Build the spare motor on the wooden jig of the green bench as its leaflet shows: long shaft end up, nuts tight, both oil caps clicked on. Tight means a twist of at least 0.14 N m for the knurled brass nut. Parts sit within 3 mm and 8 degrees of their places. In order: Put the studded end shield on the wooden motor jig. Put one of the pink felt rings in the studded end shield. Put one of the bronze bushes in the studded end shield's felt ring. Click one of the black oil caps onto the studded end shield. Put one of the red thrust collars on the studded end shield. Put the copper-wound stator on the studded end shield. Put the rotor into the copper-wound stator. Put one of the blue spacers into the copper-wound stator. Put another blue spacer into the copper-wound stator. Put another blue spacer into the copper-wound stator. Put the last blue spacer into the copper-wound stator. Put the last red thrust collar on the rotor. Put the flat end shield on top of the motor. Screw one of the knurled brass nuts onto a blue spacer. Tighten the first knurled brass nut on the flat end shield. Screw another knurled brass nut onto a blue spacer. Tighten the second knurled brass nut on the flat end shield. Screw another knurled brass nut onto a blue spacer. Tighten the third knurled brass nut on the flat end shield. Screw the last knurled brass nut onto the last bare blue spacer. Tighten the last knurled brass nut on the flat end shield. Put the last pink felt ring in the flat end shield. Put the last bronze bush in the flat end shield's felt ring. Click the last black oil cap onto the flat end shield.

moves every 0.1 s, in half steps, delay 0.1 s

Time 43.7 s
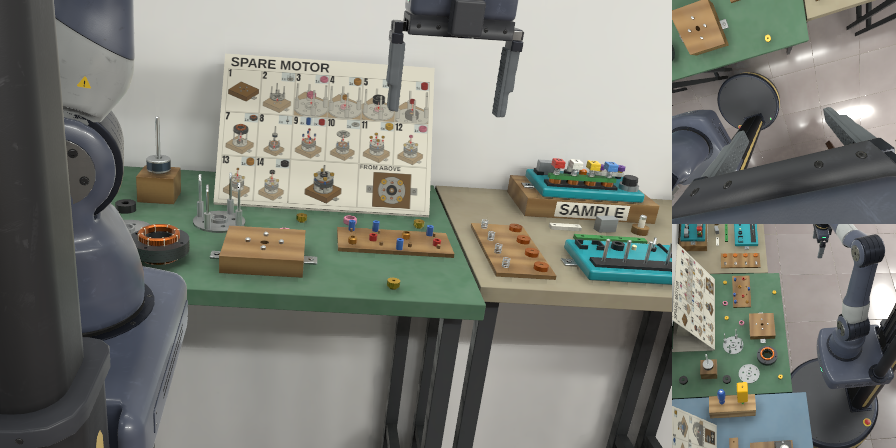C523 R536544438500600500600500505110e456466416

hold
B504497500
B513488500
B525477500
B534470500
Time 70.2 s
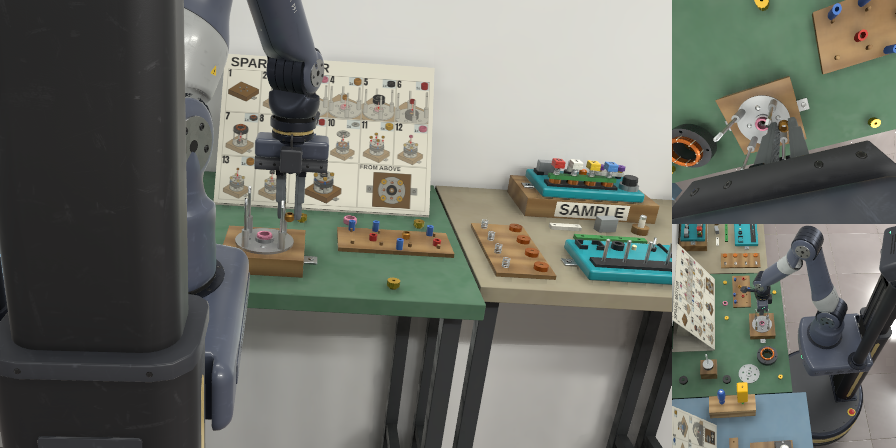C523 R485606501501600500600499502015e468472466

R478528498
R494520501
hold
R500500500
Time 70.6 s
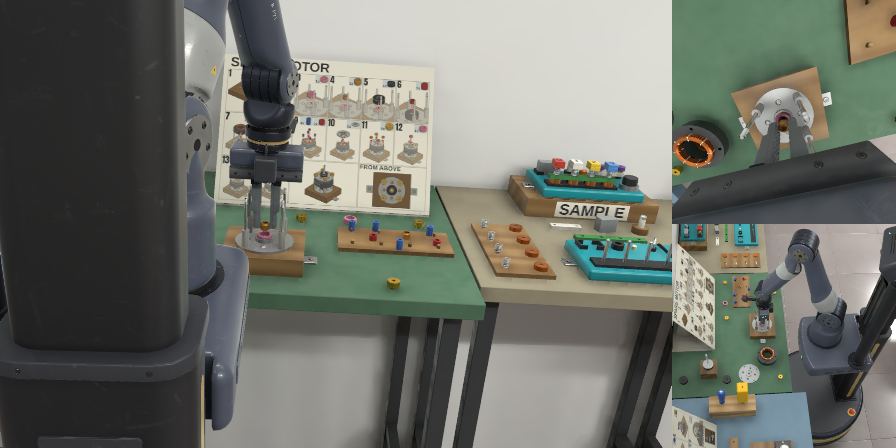C523 R480610501500600500600500502015e468473469

hold
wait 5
R500506498
R500512498
R500514500
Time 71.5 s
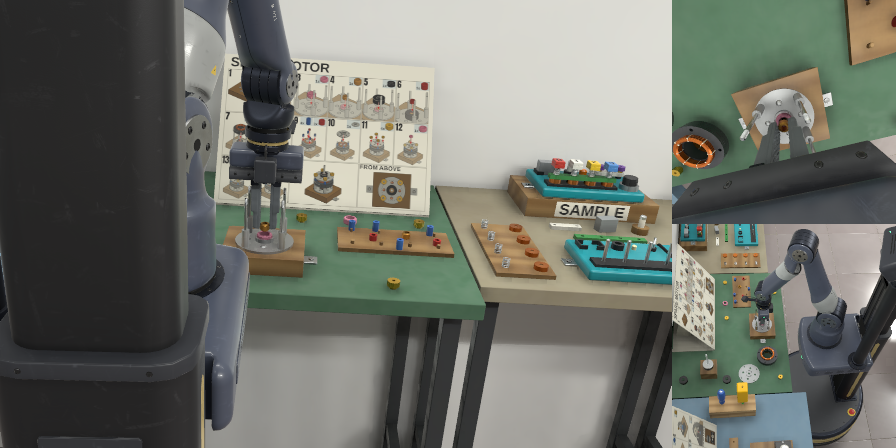C523 R480611501500600500600500502015e468474471

R500510500
R500506500
hold
hold
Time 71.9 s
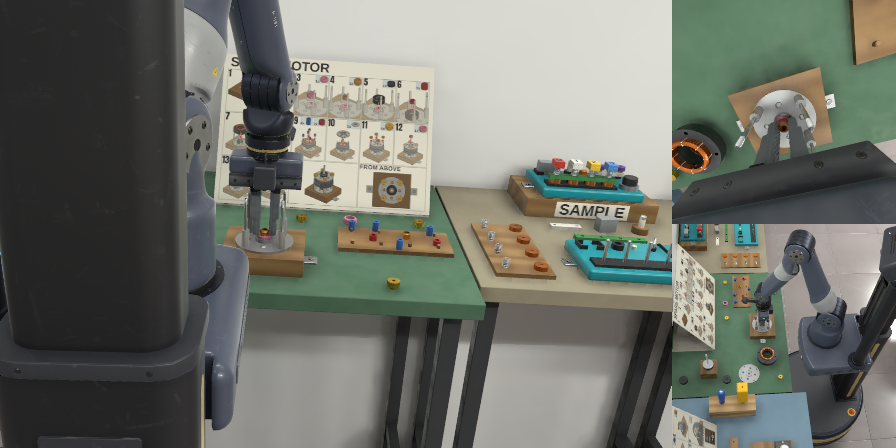C523 R480613501500600500600500502015e469475473

hold
R500498498500500500510
R500500498500500500507
hold
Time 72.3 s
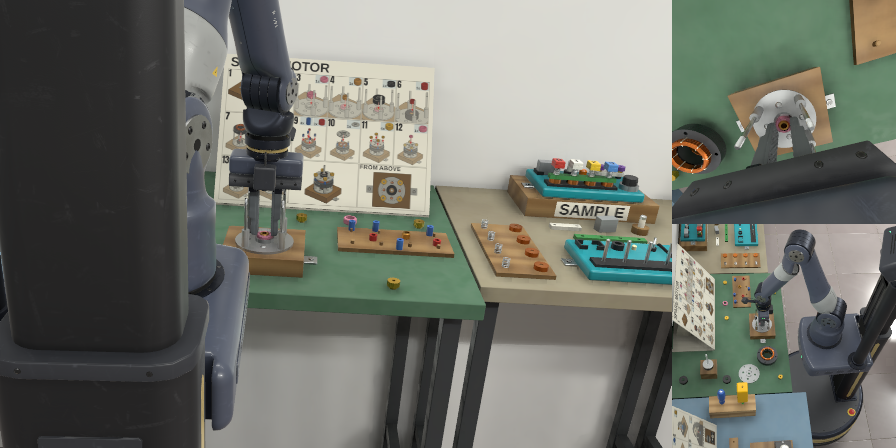C523 R480613501500600500600500502022e469475472

R500500500
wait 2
R500480498
R500456498
R500430498
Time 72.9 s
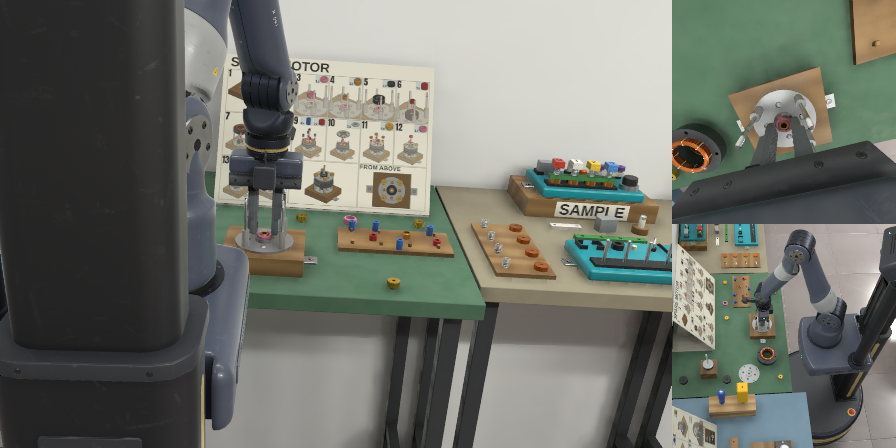C523 R480611501500600500600500502022e468474471

R498412502500500500527
R489414506
R475428514
R452456528500500500500
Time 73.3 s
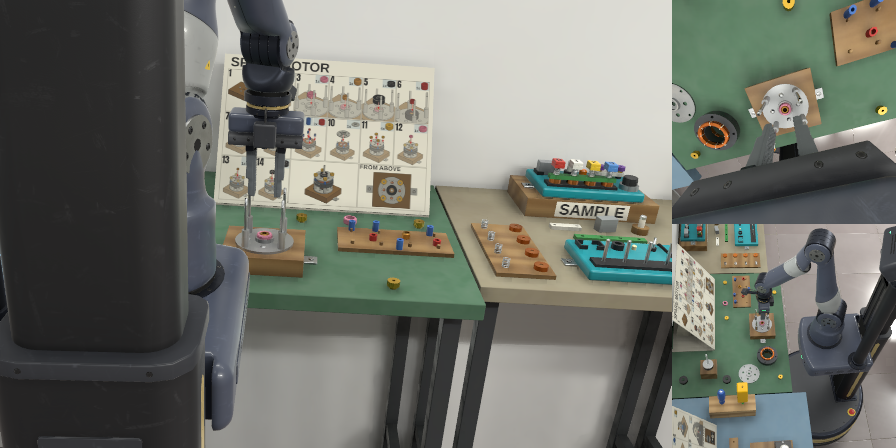C523 R479592502500600501600500502038e460466452

R433484540
R422508548
R415526551
R413536553
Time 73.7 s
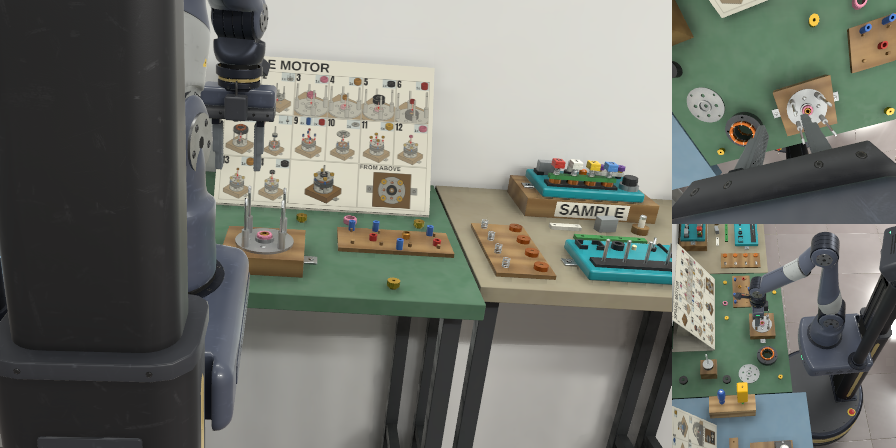C523 R464590512501600500600499501049e456468458

R413540553
R415540551
R415540551
R413540553
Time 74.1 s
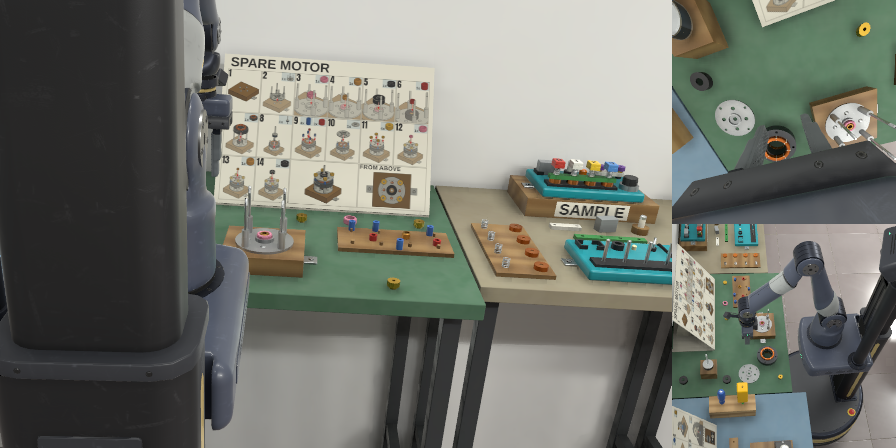C523 R445598523501600500600499501049e448474472

R413540551
R413540551
R415540551
R417542550
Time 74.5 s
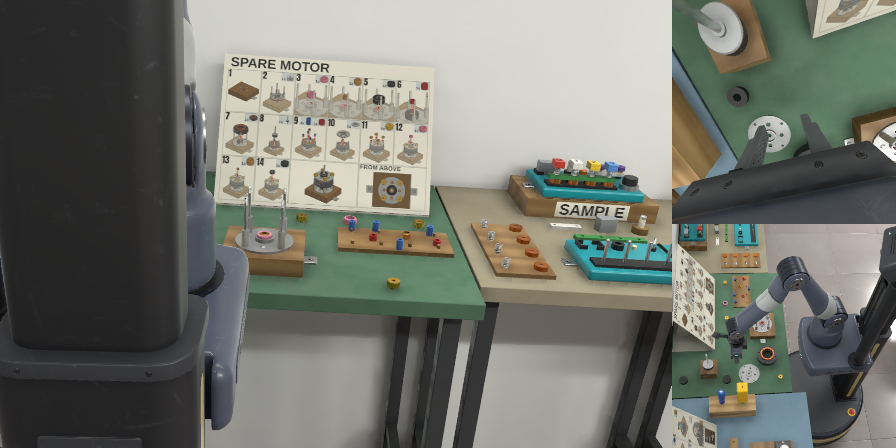C523 R426607535501600500600499501049e438483485

R424542547
R449538531
R475534516
R493520505
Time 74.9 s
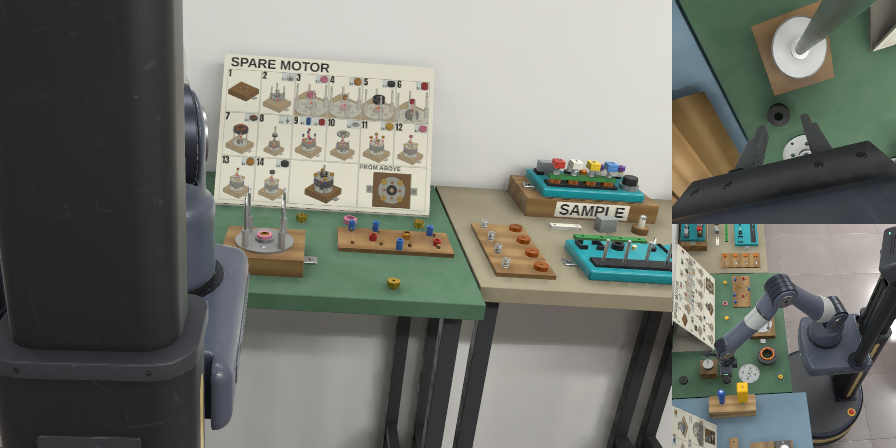C523 R412616544501600500600499501049e430492493

R500506500
hold
hold
hold
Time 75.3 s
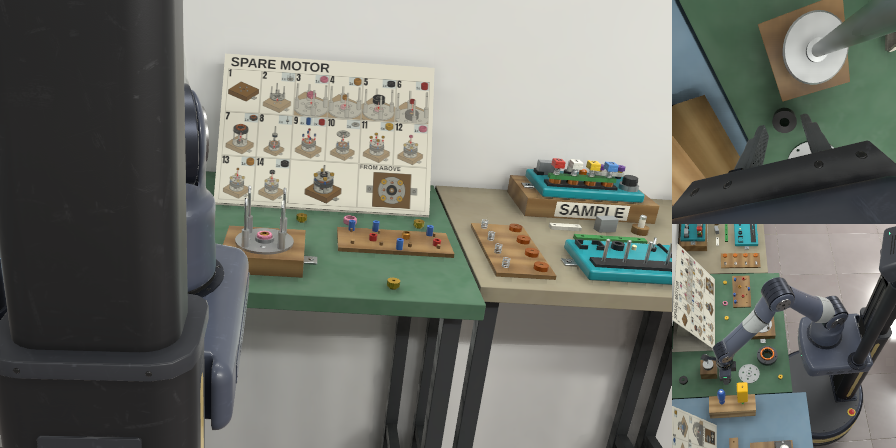C523 R412617544500600501600500501049e430492493

hold
R502498498
hold
R502498498
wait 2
R502512498
R503524496
R503528496
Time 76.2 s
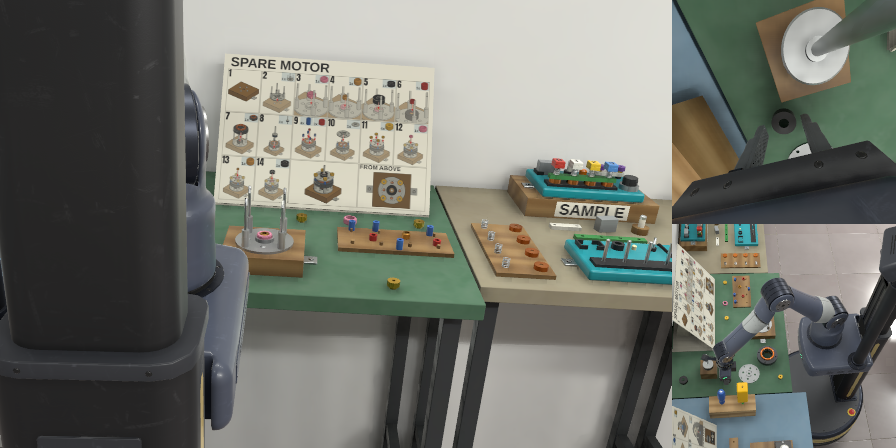C523 R412620544500600501600500501049e430494494

R501520496
R500512498
hold
hold
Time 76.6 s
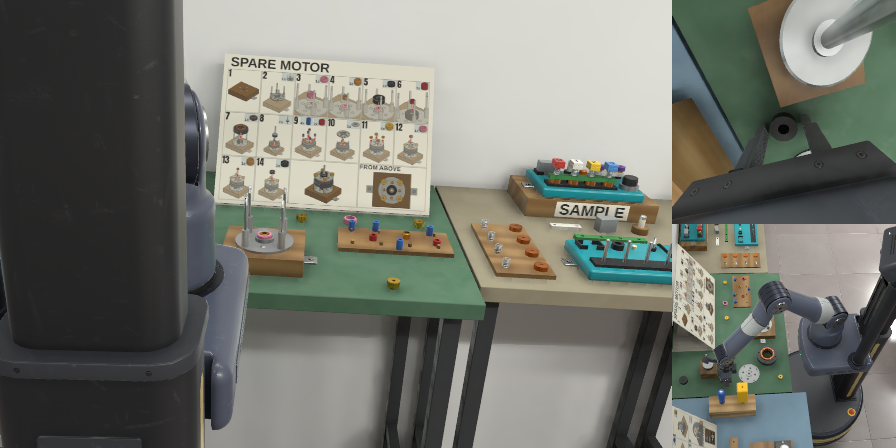C523 R412623544500600501600500501049e429496496

R502498498500500500460
R502498498500500500460
R502498498500500500460
R500498498500500500461
hold
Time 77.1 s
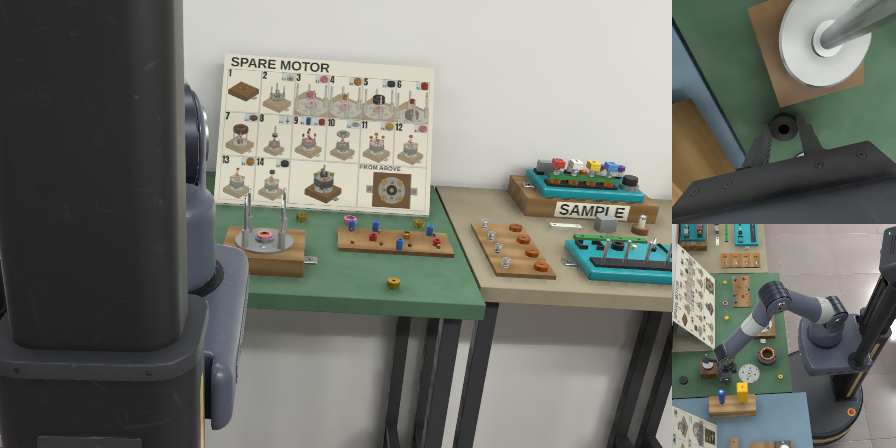C523 R412623544500600500600500501036e429496496

hold
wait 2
R505480497
R514462492
R539454479
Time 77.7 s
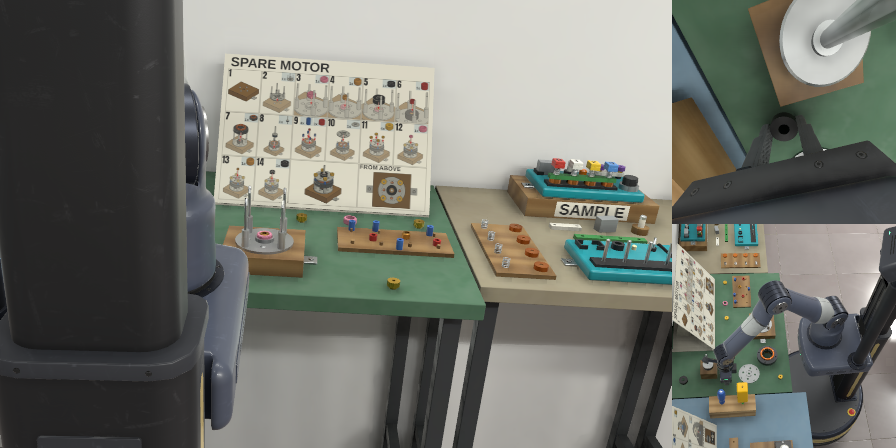C523 R412620543500600501600500502036e430493494

R564452463
R578454452
R583456448
R585458447
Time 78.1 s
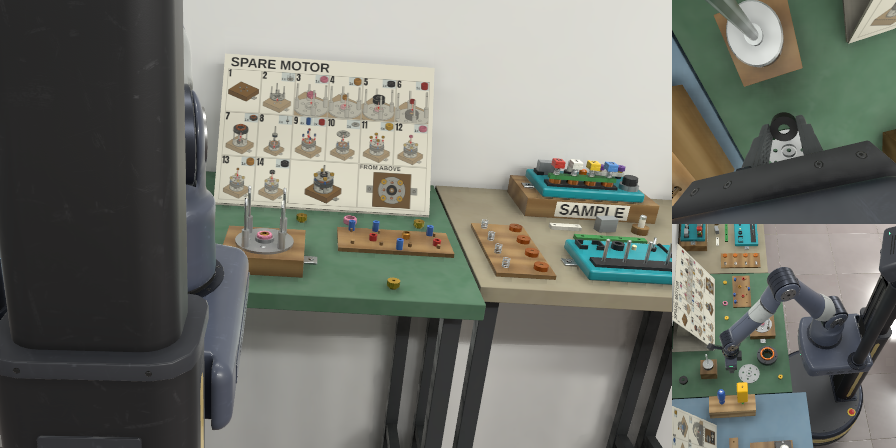C523 R426611535500600501600500502036e440482484

R587458447
R587460449
R585460449
R585458449
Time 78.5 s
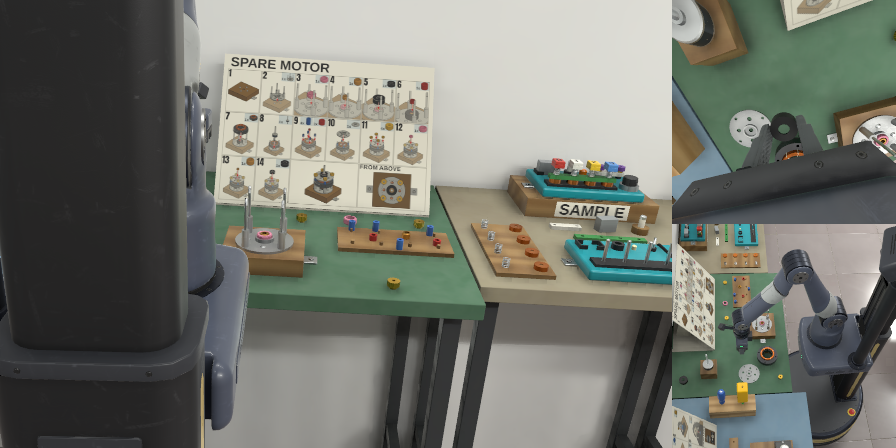C523 R445602524500600501600500502036e450473472

R585458451
R585460449
R585464449
R585474451
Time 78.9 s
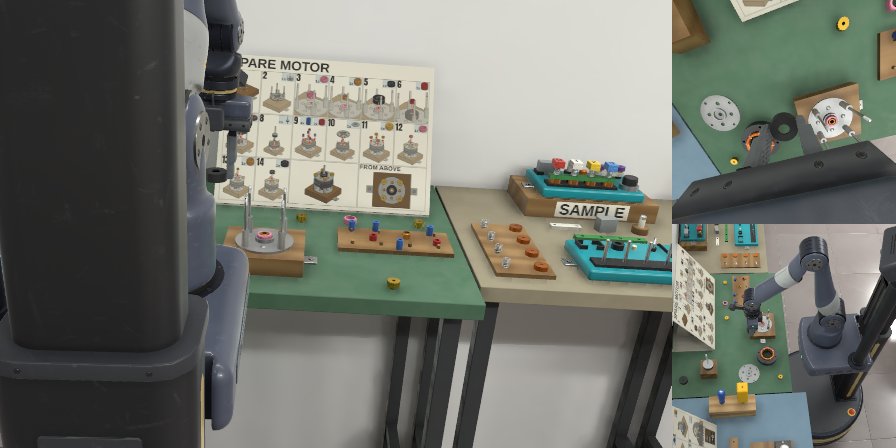C523 R463593512500600501600500501036e457468457

R582490452
R567516460
R548542472
R527568487
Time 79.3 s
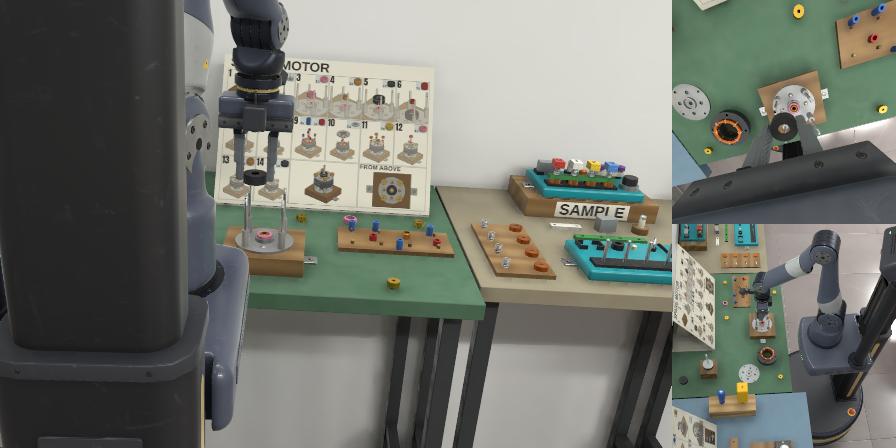C523 R478593502500600501600500501036e462467455

R513580496
R504566499
R500546498
R500522500
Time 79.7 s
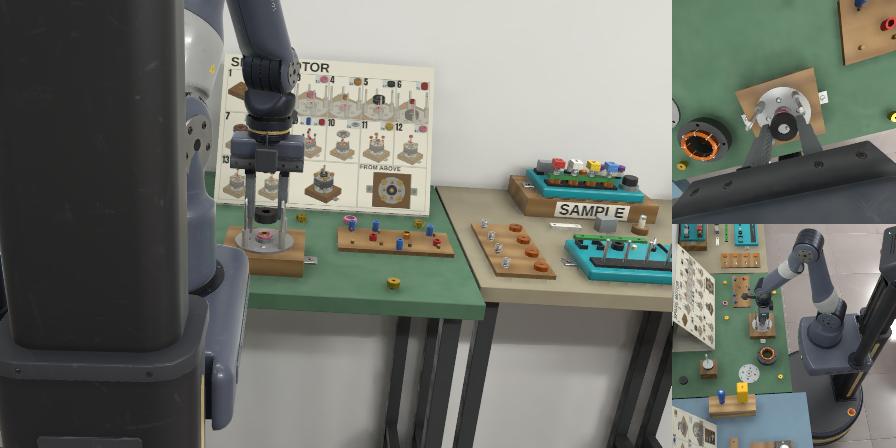C523 R481608501500600500600500502036e468473469

hold
hold
hold
hold
hold
